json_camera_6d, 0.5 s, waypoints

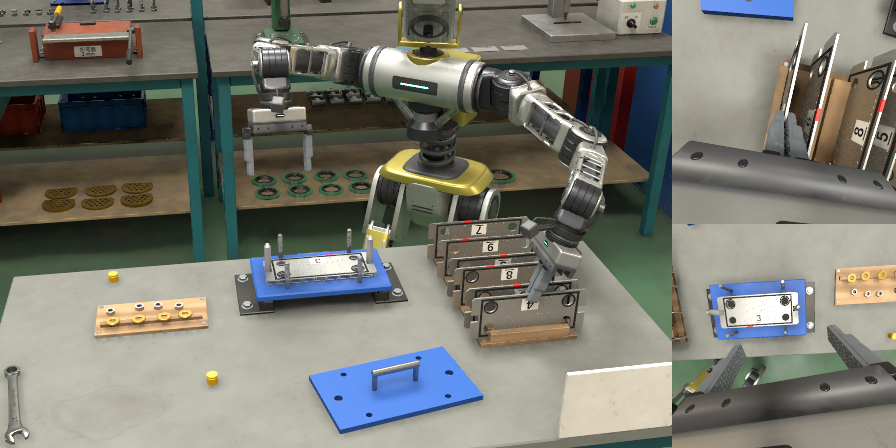R -116 -116 1852, 4 98 19, -94 10 -32, 110. L 376 134 1729, -34 86 37, -17 -45 88, 3. Base. Camera 1002, 1 -89 -45
{"right": {"position": [-0.116, -0.116, 1.852], "rotation": [0.330, 0.168, -0.929, -0.943, 0.098, -0.317], "gripper": 0.110}, "left": {"position": [0.376, 0.134, 1.729], "rotation": [-0.925, -0.238, -0.297, -0.167, -0.448, 0.878], "gripper": 0.003}, "base": [0.000, 0.000, 0.000]}

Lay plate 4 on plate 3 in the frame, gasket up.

{"right": {"position": [-0.116, -0.116, 1.852], "rotation": [0.330, 0.168, -0.929, -0.943, 0.098, -0.317], "gripper": 0.110}, "left": {"position": [0.362, 0.049, 1.694], "rotation": [-0.928, -0.246, -0.282, -0.168, -0.400, 0.901], "gripper": 0.000}, "base": [0.000, 0.000, 0.000]}
